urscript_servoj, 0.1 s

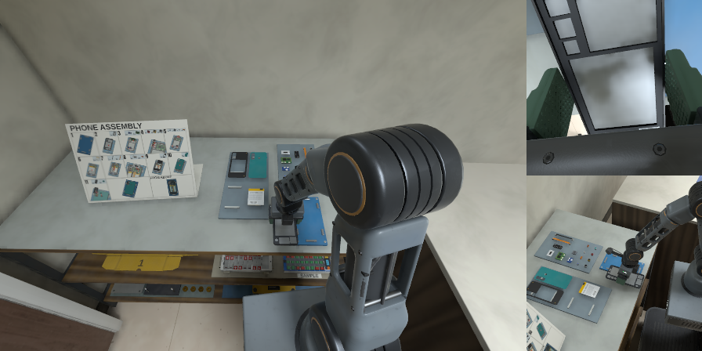R joints -9 12 137 -7 21 23, 397 46 72, 18 -2 -98, -12 -99 0, 78. Torso joints 513. Base. Head -6 47. Camera 19 158 691, 68 -7 -73, -11 -99 0
servoj([-0.1620, 0.2130, 2.3825, -0.1296, 0.3734, 0.3949])
rq_move(44)
set_torso([0.513])
set_base([0.000, 0.000, 0.0000])
set_head([-0.1058, 0.8187])

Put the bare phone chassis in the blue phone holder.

servoj([-0.0772, 0.1761, 2.4840, -0.1191, 0.3059, 0.3032])
rq_move(52)
